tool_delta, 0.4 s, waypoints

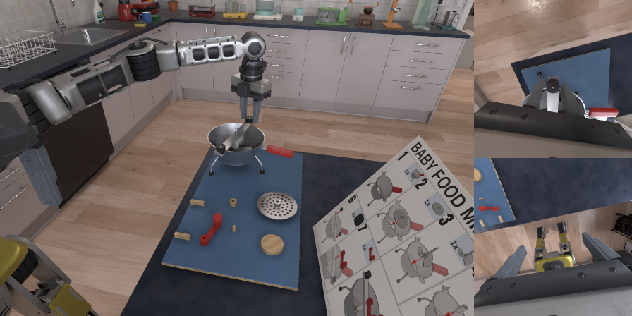R -213 216 181, 0 100 0, -18 0 -98, 110. L 44 397 804, 0 100 0, 78 0 -62, 33. Base. Camera 1438, 1 57 83, 100 -2 0

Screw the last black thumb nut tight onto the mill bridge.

R500500500 L500500501500500500467 B500500500
